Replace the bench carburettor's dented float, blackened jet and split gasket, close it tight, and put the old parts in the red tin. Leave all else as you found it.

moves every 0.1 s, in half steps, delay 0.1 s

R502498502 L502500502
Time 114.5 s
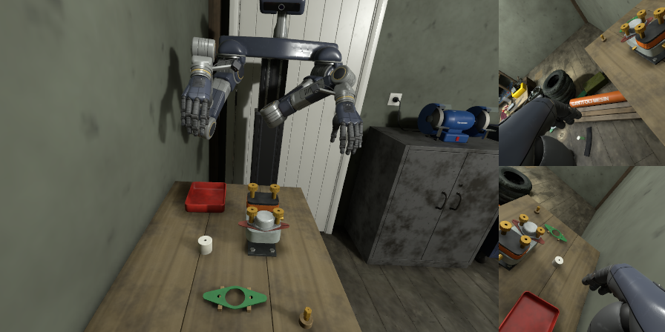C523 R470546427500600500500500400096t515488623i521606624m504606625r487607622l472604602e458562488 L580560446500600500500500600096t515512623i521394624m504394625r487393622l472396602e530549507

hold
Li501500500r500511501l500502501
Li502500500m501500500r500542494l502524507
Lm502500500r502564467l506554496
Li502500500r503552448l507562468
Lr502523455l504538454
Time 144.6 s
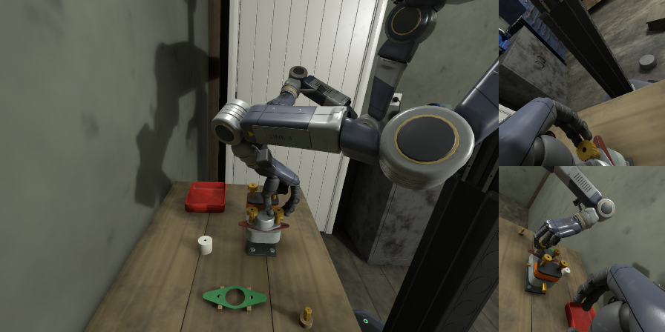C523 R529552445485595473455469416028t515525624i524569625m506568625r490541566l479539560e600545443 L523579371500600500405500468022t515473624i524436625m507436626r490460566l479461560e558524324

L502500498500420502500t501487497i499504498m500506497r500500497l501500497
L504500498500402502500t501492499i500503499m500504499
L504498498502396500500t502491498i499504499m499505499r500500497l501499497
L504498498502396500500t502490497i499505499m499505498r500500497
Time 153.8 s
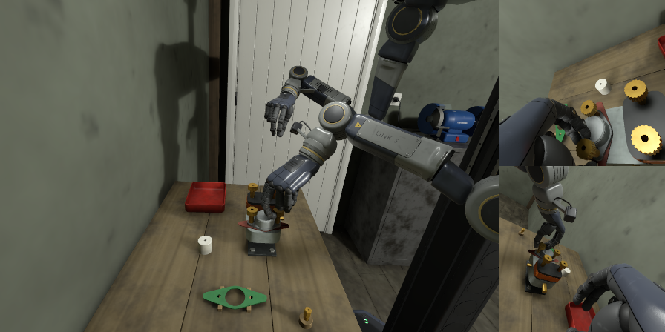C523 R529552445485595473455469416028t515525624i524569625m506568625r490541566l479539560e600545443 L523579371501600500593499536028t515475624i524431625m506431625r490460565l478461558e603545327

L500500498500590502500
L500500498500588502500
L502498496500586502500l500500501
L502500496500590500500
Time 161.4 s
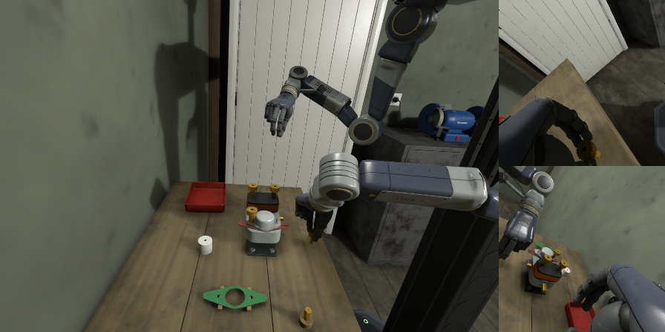C523 R529552445485595473455469416028t515525624i524569625m506568625r490541566l479539560e600545443 L547596374500600500494500400018t515470624i524437625m507437625r490457556l478458551e616546329

L502520500t501488496i498507497m499505498
Lt500496499i499502499m500502499
L502502498t500501500i500499500m500499500
Lt500502500i501498500m501498500
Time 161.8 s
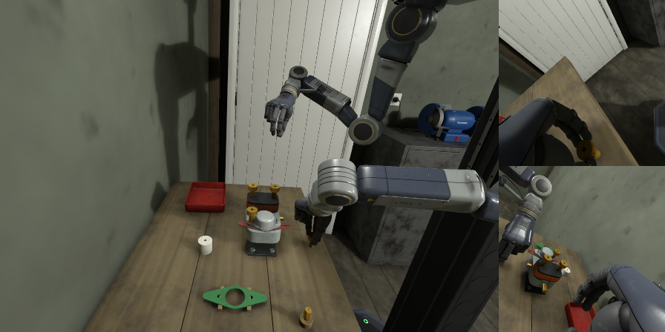C523 R528552445485595473455469416028t515525624i524569625m506568625r490541566l479539560e600545443 L547599374500600500494500400019t515470624i524436625m506437625r490457556l478458551e616546329

Lt500503500i500497500m500496500
Lt500504500i500496500m500496500
Lt500503500
Lr500502504l500501502
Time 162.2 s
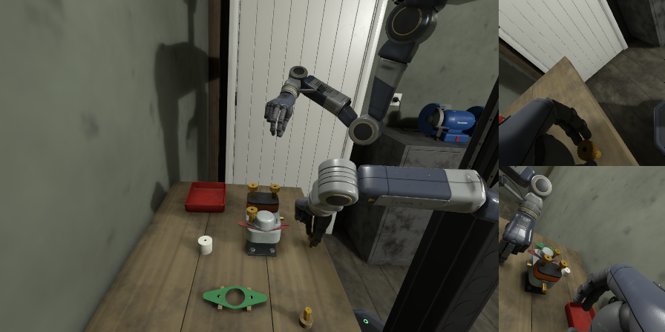C523 R529552445485595473455469416028t515525624i524569625m506568625r490541566l479539560e600545443 L547599374500600500494500400027t515474624i524432625m507432625r490457556l478458551e616546329

Lr500501503l501502505
Lr500502507l500501504
Lr500501504
Ll501501503
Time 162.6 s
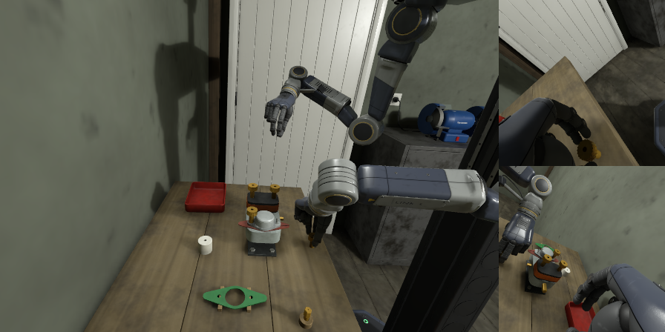C523 R528552445485595473455469416028t515525624i524569625m506568625r490541566l479539560e600545443 L547599374500600500494500400029t515475624i524431625m507431625r490459561l478460555e616546329

Lr500500502
L502496500r500500502l501501503
L502474500r500500502
L498452498500502500500r500500502
L482444497500508500500l500500501
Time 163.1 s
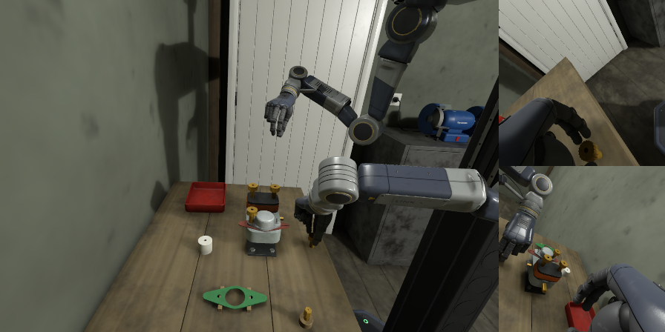C523 R528552445485595473455469416028t515525624i524569625m506568625r490541566l479539560e600545443 L547596374500600500494500400029t515475624i524431625m507431625r490459564l479461559e616546329

L462444497500516500500r500501501
L431444496500526500500
L407444494500534500500
L395442492500538500500e357464544
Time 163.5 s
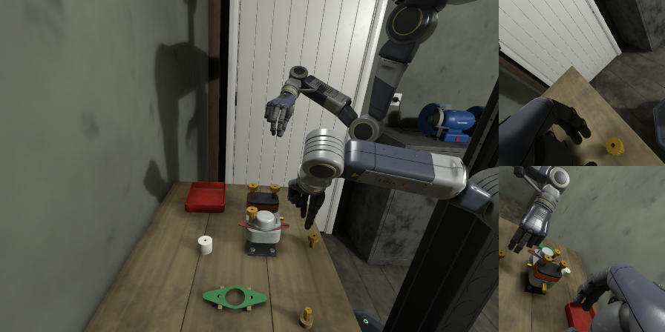C523 R529552445485595473455469416028t515525624i524569625m506568625r490541566l479539560e600545443 L539584373499600500482500402029t515475624i524431625m507431625r490460566l478461560e604545334

L397440492498540500500
L407444494498536500500
L419452493500530500500
L443476493500522500500
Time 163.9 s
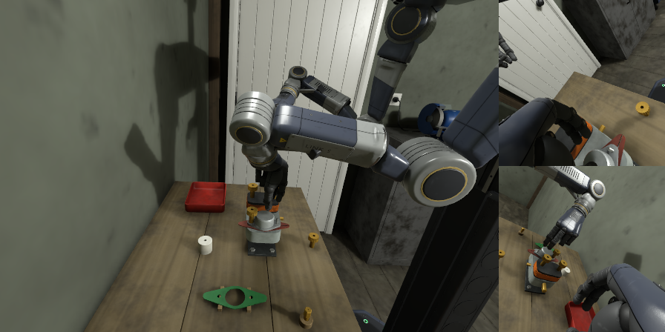C523 R528553445485595473455469416028t515525624i524569625m506568625r490541566l479539560e600545443 L516572372500600500455500411029t515475624i524431625m507431625r490460566l478461560e574535341

L467502495500514502500
L488522497500506502500
L498528500
L502518500
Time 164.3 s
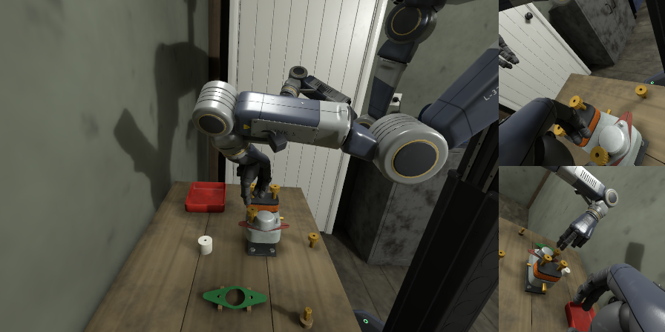C523 R528552445485595473455469416028t515525624i524569625m506568625r490541566l479539560e600545443 L507571371500600500445500417029t515475624i524431625m507431625r490460566l478461560e563528341

hold
L502500498
hold
L502502500
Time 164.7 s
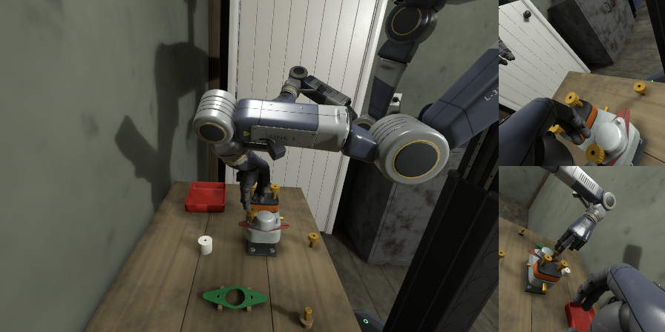C523 R529552445485595473455469416028t515525624i524569625m506568625r490541566l479539560e600545443 L507574371500600500445500417029t515475624i524431625m507431625r490460566l478461560e564528341

L502510500
L504520498t500496500i500504500m500504500
L504524498t500495500i500505500m500505500
L502522498t500495500m500505500
